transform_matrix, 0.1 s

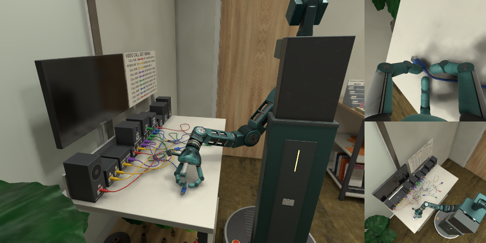R -345 434 9, -60 6 -80, 79 -8 -60, 21, tips 0 -17 137, 16 9 136, -17 10 136. Base. Camera -993 284 535, 91 22 -35, 23 -97 -1
matrix: 0.096 0.793 -0.602 -0.345 0.995 -0.077 0.059 0.434 0.000 -0.605 -0.796 0.009; gripper: 0.021; thumb: 0.000 -0.017 0.137; index: 0.016 0.009 0.136; middle: -0.017 0.010 0.136
base: 0.000 0.000 0.000

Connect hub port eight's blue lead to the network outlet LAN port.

matrix: 0.097 0.793 -0.602 -0.343 0.995 -0.078 0.057 0.434 -0.002 -0.605 -0.796 0.006; gripper: 0.012; thumb: 0.000 -0.012 0.137; index: 0.012 0.007 0.136; middle: -0.014 0.008 0.137
